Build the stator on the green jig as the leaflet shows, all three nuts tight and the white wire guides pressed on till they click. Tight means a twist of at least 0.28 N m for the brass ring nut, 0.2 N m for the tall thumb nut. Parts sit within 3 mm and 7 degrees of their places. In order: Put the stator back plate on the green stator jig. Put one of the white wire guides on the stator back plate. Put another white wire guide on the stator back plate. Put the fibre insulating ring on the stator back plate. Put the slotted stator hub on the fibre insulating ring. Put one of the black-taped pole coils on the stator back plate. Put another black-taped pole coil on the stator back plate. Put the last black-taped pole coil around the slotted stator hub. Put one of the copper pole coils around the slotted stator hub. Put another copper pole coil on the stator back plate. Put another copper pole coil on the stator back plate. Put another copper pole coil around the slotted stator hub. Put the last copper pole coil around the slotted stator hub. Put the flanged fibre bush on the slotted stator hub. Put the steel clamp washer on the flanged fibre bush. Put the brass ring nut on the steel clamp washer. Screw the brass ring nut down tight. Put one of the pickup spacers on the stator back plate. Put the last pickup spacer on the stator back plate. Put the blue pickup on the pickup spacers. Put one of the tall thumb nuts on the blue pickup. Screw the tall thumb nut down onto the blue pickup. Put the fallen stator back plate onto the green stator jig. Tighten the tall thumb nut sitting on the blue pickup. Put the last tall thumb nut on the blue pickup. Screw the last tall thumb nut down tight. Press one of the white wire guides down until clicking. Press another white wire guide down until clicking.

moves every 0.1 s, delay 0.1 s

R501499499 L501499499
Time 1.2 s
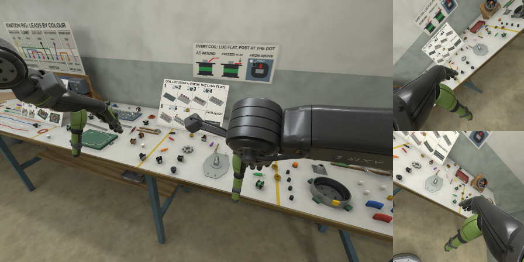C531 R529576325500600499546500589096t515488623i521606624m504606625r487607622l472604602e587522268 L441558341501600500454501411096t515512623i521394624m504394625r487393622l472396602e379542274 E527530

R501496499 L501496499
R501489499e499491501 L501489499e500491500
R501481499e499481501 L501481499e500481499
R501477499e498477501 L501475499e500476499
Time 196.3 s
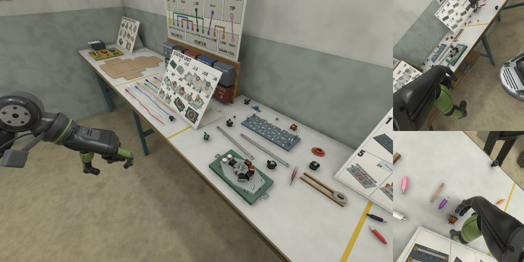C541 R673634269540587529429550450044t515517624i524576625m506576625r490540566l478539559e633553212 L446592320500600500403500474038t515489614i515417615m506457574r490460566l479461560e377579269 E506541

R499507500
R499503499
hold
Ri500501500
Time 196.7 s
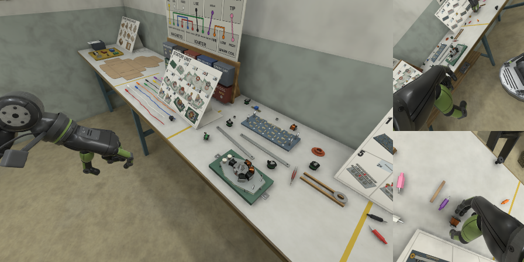C541 R673638269540587529429550450044t515517624i524575625m506576625r490540566l478539559e634554214 L446592320500600500403500474038t515489614i515417615m506457574r490460566l479461560e378579269 E506541

Rt500505500i500495500m500495500
hold
Ri500495500m500495500
Rt499504500i500495500m500495500
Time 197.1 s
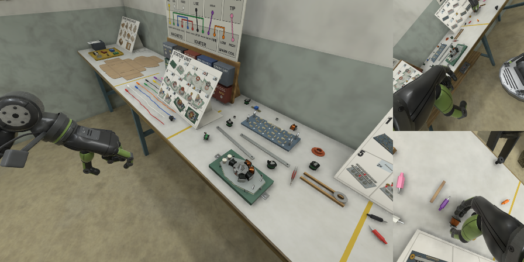C541 R673638269540587529429550450035t516521624i524571625m506572625r490540566l478539559e634554214 L446592320500600500403500474038t515489614i515417615m506457574r490460566l479461560e377579269 E506541

Ri500495500m500495500
Rt500503500i500495500m500495500
Rt500504500i500495500m500495500
Rt500499500i499500500m500495500
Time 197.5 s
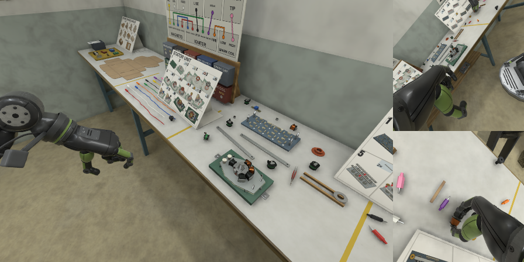C541 R673638269540587529429550450027t515524624i524566626m506566625r490540566l478539559e634554214 L446592320500600500403500474038t515489614i515417615m506457574r490460566l479461560e377579269 E506541

Rt500501500i500499500m500499500
Rt501506499i500497499m500499499r500500499l501500499
Rt501510498i500495499m500497498r500500497l501500497
Rt501511498i499494499m500495498
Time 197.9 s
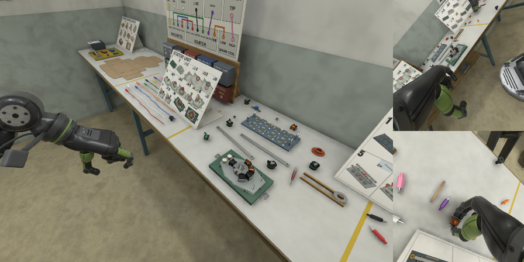C541 R673638269540587529429550450023t515526624i524564625m506564625r490540565l479539559e634554214 L446592320500600500403500474038t515489614i515417615m506457574r490460566l479461560e377579269 E506541

Ri499494498r500500497l501500497
R499498500t500510498i499493498m500494498r500500497
R499495500i499493498r500500497l500500498
R499490500r500500497l500500498
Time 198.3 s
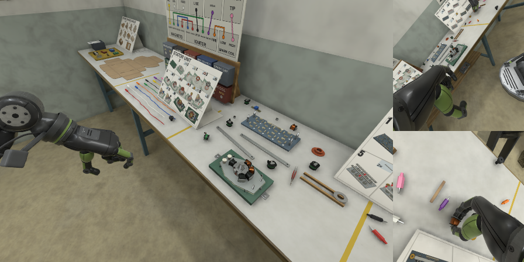C541 R673638269540587529429550450020t515527624i524562625m506562625r490540561l479539555e634554214 L446592320500600500403500474038t515489614i515417615m506457574r490460566l479461560e377579269 E506541

R499481500t501510498r500500497l500500498
R499472500e498502492
R499469499m500496499r499501498l500501498e497502491
R499471499e497501493
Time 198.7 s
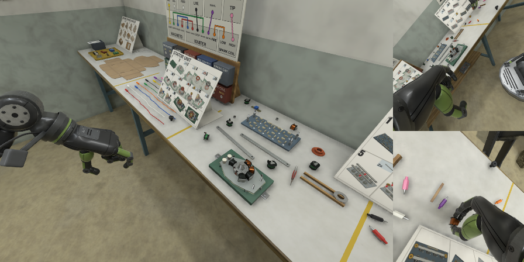C541 R673629269540587529429550450019t515527624i524562625m506562625r491540558l479539553e633553211 L446592320500600500403500474038t515489614i515417615m506457574r490460566l479461560e377579269 E506541

R499482500e499500497
Rr500501499l500501499
hold
hold
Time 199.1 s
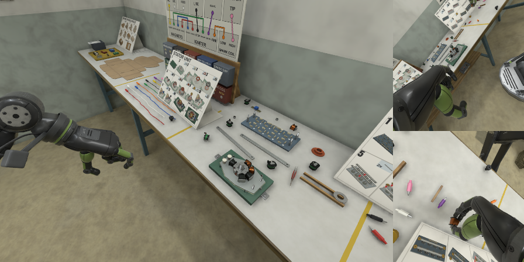C541 R673623269540587529429550450019t515528624i524562625m506562625r490541557l478541551e632554209 L446592320500600500403500474038t515489614i515417615m506457574r490460566l479461560e377579269 E506541

R498485500499500500500r500502499l500501500
R494471502499500501500
R482467509499500502500
R469469516498499502500
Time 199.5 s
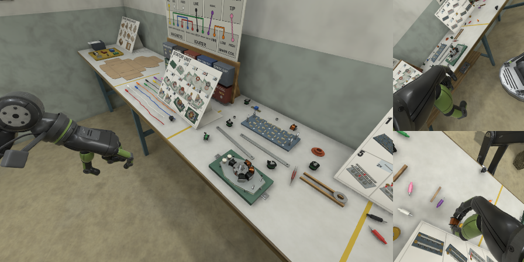C541 R671616270539588528428548450019t515528624i524562625m506562625r490543556l478542551e632554208 L446592320500600500403500474038t515489614i515417615m506457574r490460566l479461560e377579269 E506541

R460480522498499502500
R455491525499500503500
R452497526499500503500
R453499525498499503500
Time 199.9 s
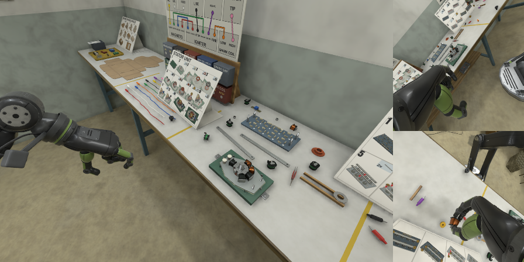C541 R653609280536589527427545448019t515528624i524562625m506562625r490543556l478542551e633553212 L446592320500600500403500474038t515489614i515417615m506457574r490460566l479461560e377579269 E506541

R452499525498499503500
R453499525499500503500
R452499525499500503500
R452499524499499503500
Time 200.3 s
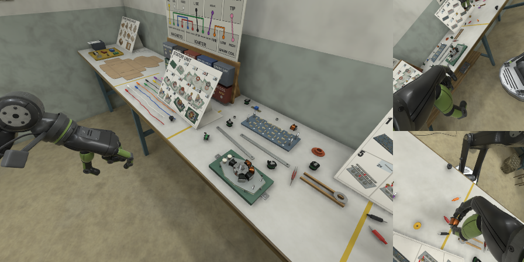C541 R632609291533591524426541446019t515528624i524562625m506562625r490543556l478542551e635553221 L446592320500600500403500474038t515489614i515417615m506457574r490460566l479461560e377579269 E506541

R453499524499499503500t502510497
R453499524498499503500
R453499525498499503500e496497538 Le500501500
R453498525499499503500e494496539
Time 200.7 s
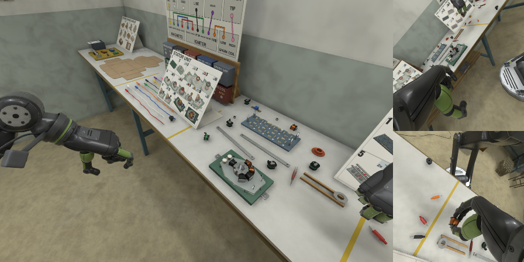C541 R611609302529593522425536444019t515528624i524562625m506562625r490543556l478542551e635553236 L446592320500600500403500474038t515489614i515417615m506457574r490460566l479461560e378579269 E506541

R453498524499500503500e491497539
R452499524499500503500e489498539
R454498524499499503500
R453498524499499503500
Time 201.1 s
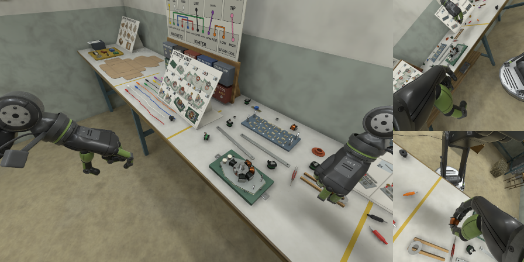C541 R591609313525595520424532443019t515528624i524562625m506562625r490543556l478542551e631552253 L446592320500600500403500474038t515489614i515417615m506457574r490460566l479461560e378579269 E506541

R453499523499499503500
R453499523499499503500
R453499524499499503500e473499539
R453498524499500503500e471498537
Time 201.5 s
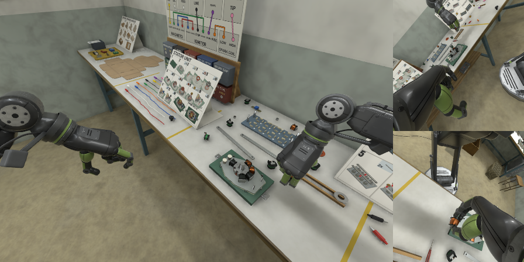C541 R570609324521596518424528441019t515528624i524562625m506562625r490543556l478542551e622552272 L446592320500600500403500474038t515489614i515417615m506457574r490460566l479461560e378579268 E506541

R453498524499500503500e468500536
R454499523499499502500e465502534
R454500523499499502500e463503532
R455504523499499503500e461504529
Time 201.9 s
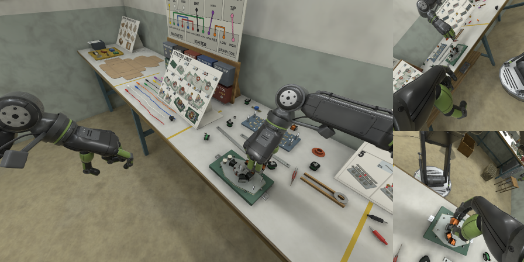C541 R549609335518597515424524440019t515528624i524562625m506562625r490543556l478542551e608552288 L446593320500600500403500474038t515489614i515417615m506457574r490460566l479461560e378579268 E506541

R461515520499499503500
R471527515499500502500
R485531508
R497529502501500501500
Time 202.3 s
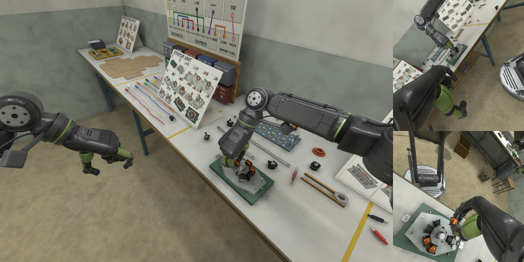C541 R534617343515598513423520439019t515528624i524562625m506562625r490543556l478542551e593557298 L446592320500600500403500474038t515489614i515417615m506457574r490460566l479461560e378579268 E506541

R502517498
R501505498
hold
hold
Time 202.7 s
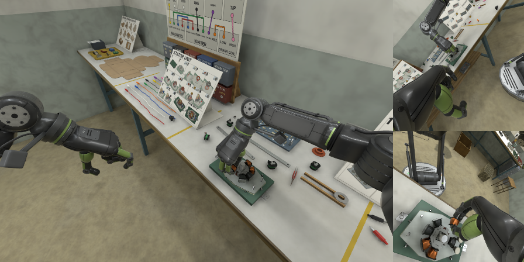C541 R533624343515598514423520439019t515528624i524562625m506562625r490543556l478542551e591561299 L446592320500600500403500474038t515489614i515417615m506457574r490460566l479461560e378579268 E506541

R501498499
hold
R502498498
R503499498
R503499498
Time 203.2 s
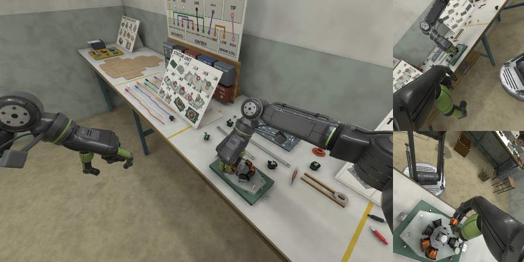C541 R533624343515598514423520439019t515528624i524562625m506562625r490543556l478542551e591561299 L446592320500600500403500474038t515489614i515417615m506457574r490460566l479461560e378579268 E506541

hold
hold
R505500498499498501500
R508501498498496502500
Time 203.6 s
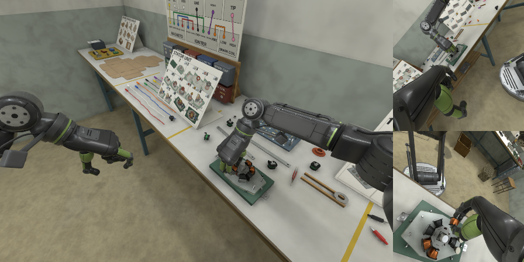C541 R534624343514598514423520439019t515528624i524562625m506562625r490543556l478542551e591561298 L446592320500600500403500474038t515489614i515417615m506457574r490460566l479461560e378579268 E506541

R507503498
R503504499
R501508499500499500500
R501510499
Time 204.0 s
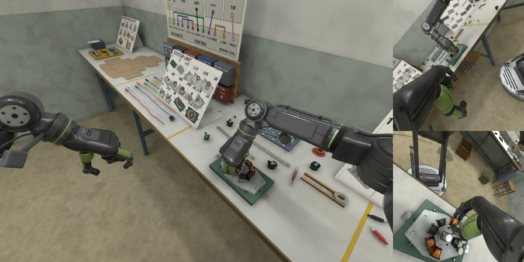C541 R536625343512598512425517436019t515528624i524562625m506562625r490543556l478542551e592563298 L446592320500600500403500474038t515489614i515417615m506457574r490460566l479461560e378579268 E506541

R502507500
R502503500
R501502499t500510498
R501502499
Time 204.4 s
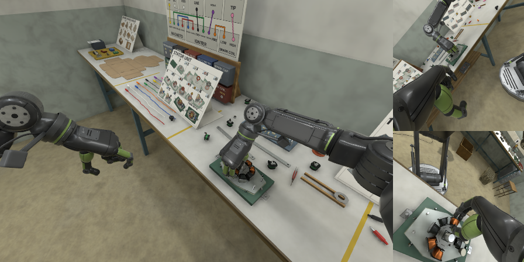C541 R536629343512598512426517435019t515528624i524562625m506562625r490543556l478542551e591565298 L446592320500600500403500474038t515489614i515417615m506457574r490460566l479461560e378579268 E506541

R501503499e498499501
R501503499
R500501499
hold
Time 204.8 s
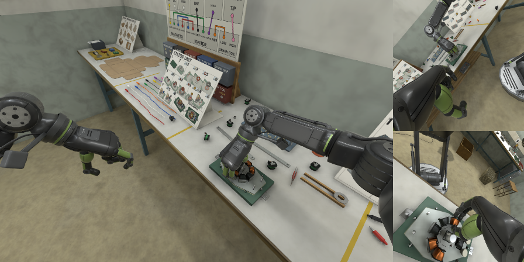C541 R536631343512598512426517436019t515528624i524562625m506562625r490543556l478542551e591565298 L446593320500600500403500474038t515489614i515417615m506457574r490460566l479461560e378579268 E506541

R501499499
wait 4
R500499499
hold
hold
hold
R501502499
R501504499
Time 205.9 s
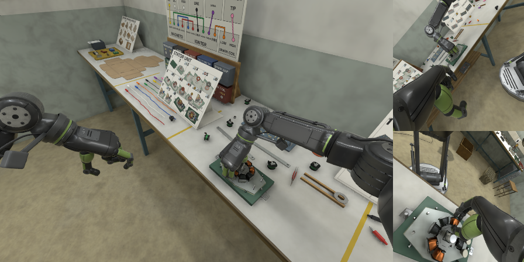C541 R536631343512598512426517435019t515528624i524562625m506562625r490543556l478542551e591565298 L446593320500600500403500474038t515489614i515417615m506457574r490460566l479461560e378579268 E506541

R501503499
Rt501507498i499496499m500496499
R501501499t500502500i500499500m500499500
R500501498t500499500i500501500m500501500
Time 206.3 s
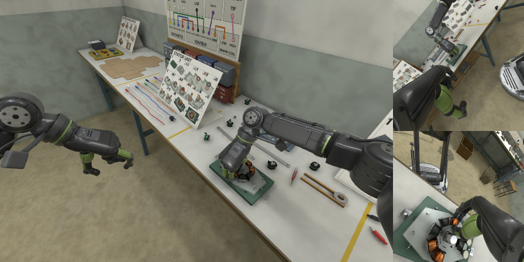C541 R536632343512598513426518436019t515528624i524562625m506562625r490543556l478542551e591566298 L446593320500600500403500474038t515489614i515417615m506457574r490460566l479461560e378579268 E506541

R500500498t500497500i500503500m500503500
Rt500497500m500504500
Ri500503500
Rt500498500
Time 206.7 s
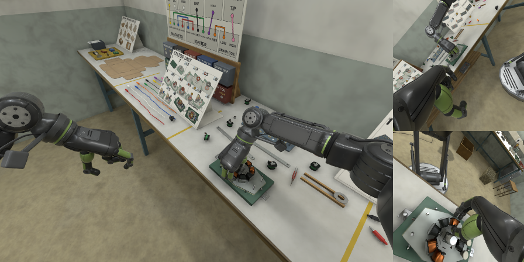C541 R536632343512598513426518435024t515526624i524565625m506565626r490543556l478542551e591566298 L446593320500600500403500474038t515489614i515417615m506457574r490460566l479461560e378579268 E506541

Rt500498500
hold
R501500499501500499500t500497500
R500500499504501495500
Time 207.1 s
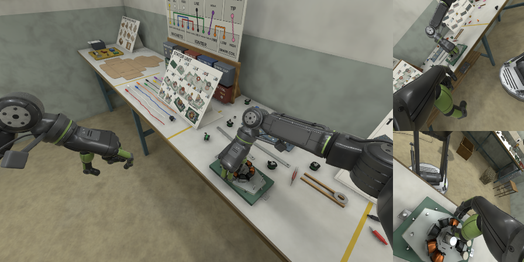C541 R536632343513598513426518436026t515525624i524566625m506566626r490543556l478542551e591566298 L446593320500600500403500474038t515489614i515417615m506457574r490460566l479461560e378579268 E506541

R500500499507501491500
R499499498509500489500t500497500
R498499497509500489500
R498499497509500489500t500502500i500501500m500501500r500499502l500499501
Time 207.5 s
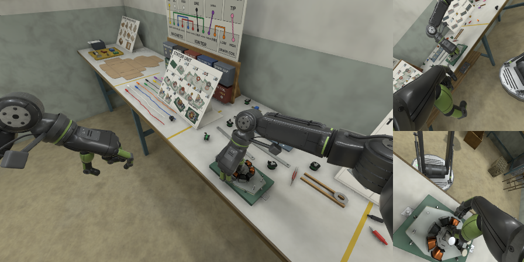C541 R536632343526594523429535439029t515522624i524566625m506567626r490543556l478542551e590563299 L446593320500600500403500474038t515489614i515417615m506457574r490460566l479461560e378579268 E506541

R499500498509500490500t500503500r500498506l501498505e494489504
R500499499506501494500i500501500m500501500r500499504l500499503
hold
R501499498500500500500r500500502l500500502
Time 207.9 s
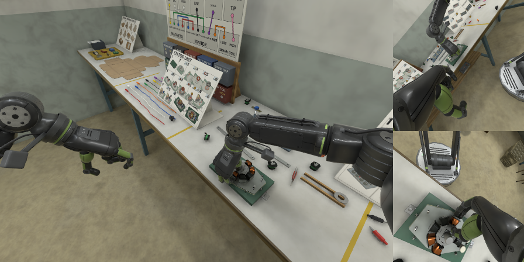C541 R536632343538587533434550444028t515525624i524567625m506568626r490542560l478540555e589559300 L446593320500600500403500474038t515489614i515417615m506457574r490460566l479461560e378579268 E506541

Rt500504501i500495500m500494500r500499506l501498505
hold
Rt501500500i500495500m500494500r500499503
Rt501505499i500499500m500498499
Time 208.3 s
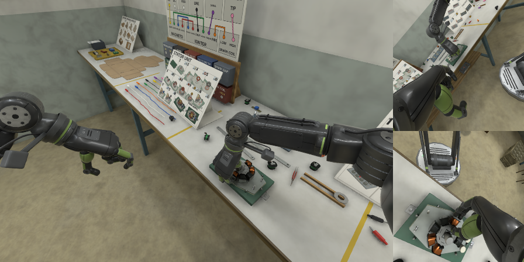C541 R536632343538587533434550444024t514525625i524564626m507564626r490541566l479539559e589559300 L446593320500600500403500474038t515489614i515417615m506457574r490460566l479461560e378579268 E506541

R501500500t501510497i499499499m500498498r500500498l500501498
Rt500510498r500500497l501500497
Ri500497499m500496498r500500497l501500497
R500501499r500500497l501500497
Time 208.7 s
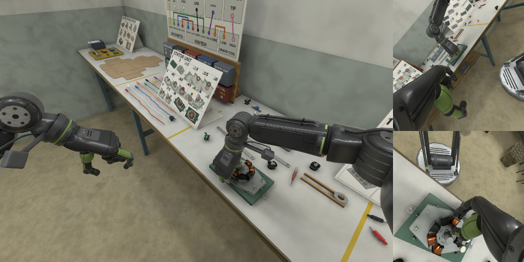C541 R536632343538587532434550444023t515526624i523564625m507565626r490540564l479539557e589559300 L446593320500600500403500474038t515489614i515417615m506457574r490460566l479461560e378579268 E506541

R500503499r500500497
R501504499
R501504499i499498500m499497500r500501498l500501499
R502505499
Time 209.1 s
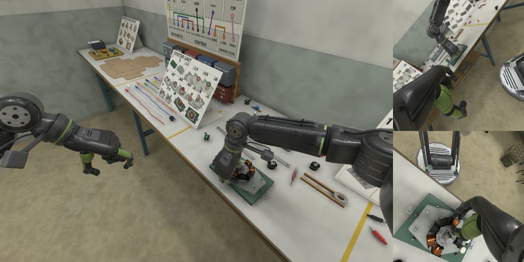C541 R536633343538587532434550444022t514526625i524563625m507563625r490540561l479539555e589559300 L446593320500600500403500474038t515489614i515417615m506457574r490460566l479461560e378579268 E506541

R502504500
hold
Rt501507499m500499500
R501501499t500502500i500499500
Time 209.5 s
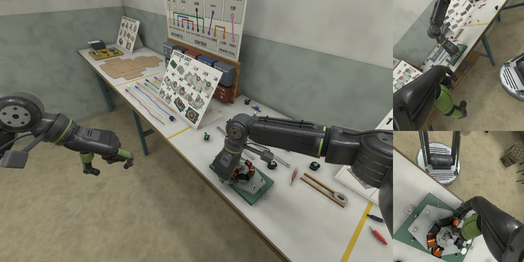C541 R536634343537587533434550444022t514526625i524563625m506563625r490541560l479540554e589560300 L446593320500600500403500474038t515489614i515417615m506457574r490460566l479461560e378580268 E506541

R501500499t500499500i500501500m500501500
R500499498t500497500i500504500m500503500
R500497498
Ri500502500m500502500
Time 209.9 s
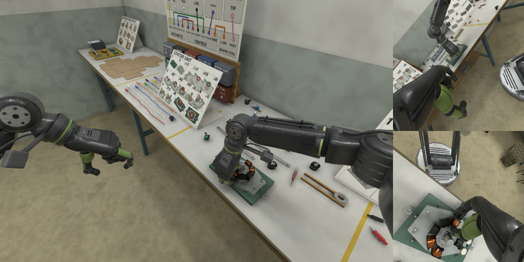C541 R535634342538587532434550444028t514522625i524566625m506565625r490541560l479540554e588560300 L446593320500600500403500474038t515489614i515417615m506457574r490460566l479461560e378579268 E506541

Rm500501500
hold
hold
R501493499
R501485499
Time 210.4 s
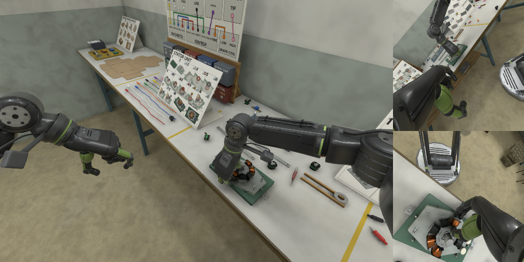C541 R535633342538587532434550444029t514522625i524567626m506566625r490541560l479540554e589560300 L446593320500600500403500474038t515489614i515417615m506457574r490460566l479461560e378579268 E506541

R500470499t500502500i500501500m500502500r500500502l500500502
R500457498t501498500i500507500m500507500r500499503e502477500 Le500499501
R501451499t501495500i500509500m500510500r500498503e502473499
R501454499r500499503l500500502e500476499
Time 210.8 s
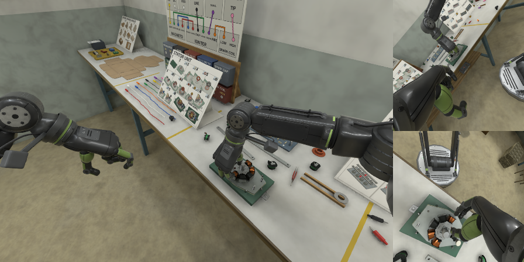C541 R535621342538587533434550444031t515522625i524569626m506569625r491541562l479540555e590553300 L446592320500600500403500474038t515489614i515417615m506457574r490460566l479461560e378579268 E506541

R501472499e500487499
R501490499l500500502
Rr500500502
Rl500500501
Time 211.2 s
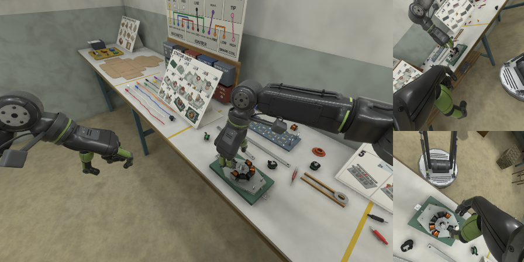C541 R535608343538587533434550444043t515518625i524576626m506576625r491540564l479540558e591546299 L446592320500600500403500474038t515489614i515417615m506457574r490460566l479461560e378579268 E506541

Rr500501501
Rl500499501
B502500501
B509501505
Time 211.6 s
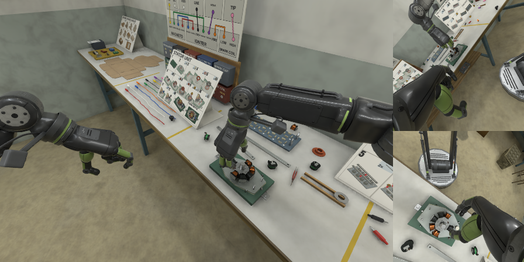C541 R535608342538587532434550444044t515517625i524576626m506576625r491540566l478539559e590546299 L446592320500600500403500474038t515489614i515417615m506457574r490460566l479461560e378579268 E506541

B518501510
B527502514
B535503518
B543504522
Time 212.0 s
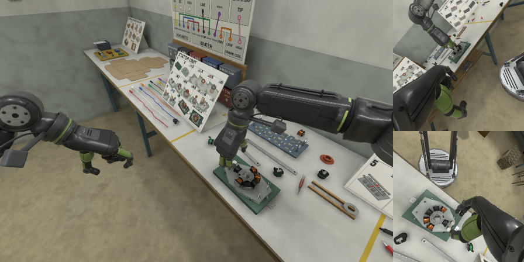C541 R535608343538587533434550444044t515517625i524576626m506576625r491540566l478539559e591546298 L446592320500600500403500474038t515489614i515417615m506457574r490460566l479461560e378579268 E506541

B548505526
B551505527
B554505529
B555506529
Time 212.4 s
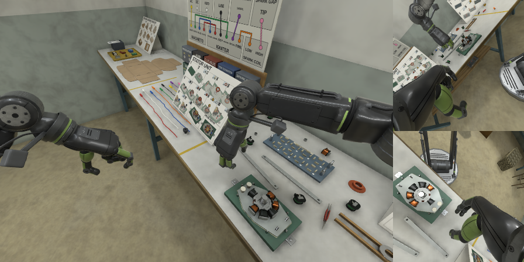C541 R535609343538587532434550444044t515517625i524576626m506576625r491540566l478539559e591546295 L446592320500600500403500474038t515489614i515417615m506457574r490460566l479461560e378579267 E506541

B554506529
B551505527
B547504525
B542504522
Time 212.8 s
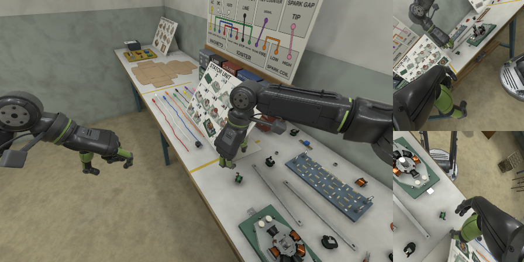C541 R535609342538587532434550444044t515517625i524576626m506576625r491540566l478539559e591546295 L446592320500600500403500474038t515489614i515417615m506457574r490460566l479461560e378579266 E506541

B535503519
B526502514
B518502509
B509501504
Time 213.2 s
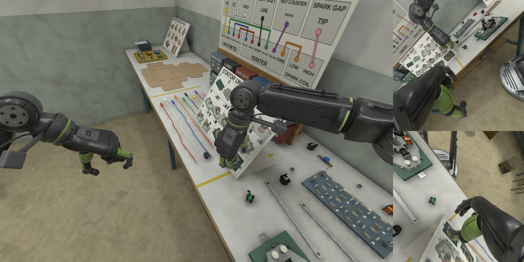C542 R535609342538587532434550444044t515517625i524576626m506576625r491540566l478539559e591546296 L446592319500600500403500474038t515489614i515417615m506457574r490460566l479461560e378579266 E506541

hold
hold
hold
hold
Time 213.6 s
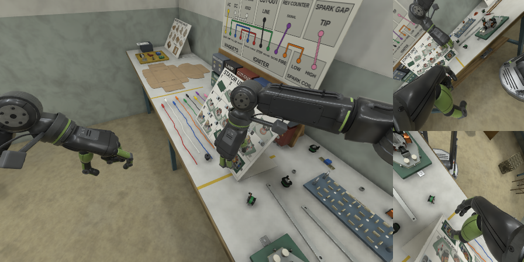C541 R535608342538587533434550444044t515517625i524576626m506576625r491540566l478539559e591546299 L446592319500600500403500474038t515489614i515417615m506457574r490460566l479461560e378579268 E506541

hold
hold
hold
hold
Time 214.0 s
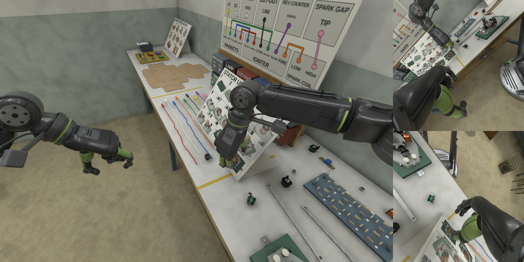C541 R535609342538587532434550444044t515517625i524576626m506576625r491540566l478539559e590546299 L446592320500600500403500474038t515489614i515417615m506457574r490460566l479461560e378579268 E506541

hold
R511499497500505500500
R522500495500510500500
R532500492500513500500
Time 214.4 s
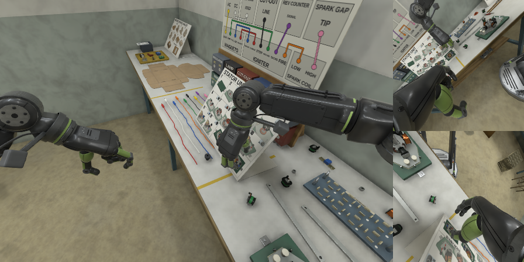C541 R539608342540587530431550447044t515517625i524576626m506576625r491540566l478539559e592546298 L446592320500600500403500474038t515489614i515417615m506457574r490460566l479461560e378579268 E506541

R537500490500516500500
R540500490500518500500e529497480
R539500491500518500500
R539500491500518500500
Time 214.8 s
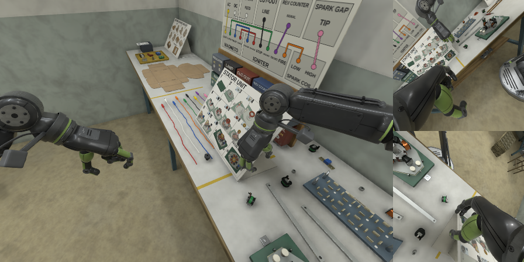C541 R554609338546587520420550466044t515517625i524576626m506576625r491540566l478539559e604546291 L446592320500600500403500474038t515489614i515417615m506457574r490460566l479461560e378579268 E506541

R539501491500517500500
R540501491500518500500
R540500491500518500500
R541500491500518500500e519499477
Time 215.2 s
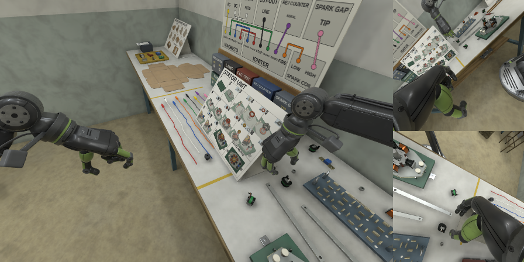C541 R572610333549587507414550489044t515517625i524576626m506576625r491540566l478539559e615547281 L446592320500600500403500474038t515489614i515417615m506457574r490460566l479461560e378579268 E506541

R540500490500518500500
R540500490500517500500
R540501490500517500500
R540500491500518500500
